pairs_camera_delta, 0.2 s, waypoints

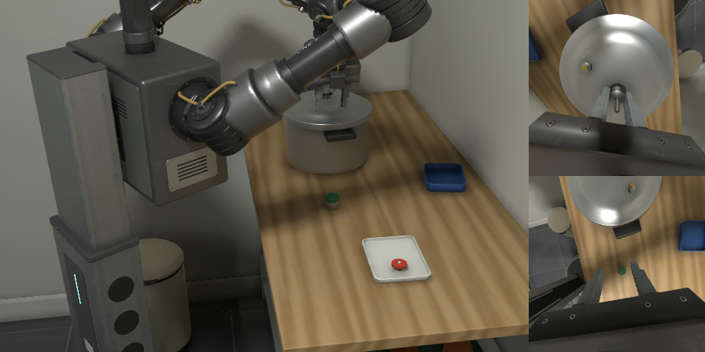R 157 -174 1660, 0 68 74, 99 -9 8, 48. L 166 -240 1890, 4 89 46, -89 -18 42, 25. Base. Camera 1702, -4 -89 -46

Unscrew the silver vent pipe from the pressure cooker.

R: position x=+0 y=+0 z=+0 | L: position x=+0 y=-1 z=+0 rotation rx=-0.5 ry=-10.2 rz=-5.3 grip=-25
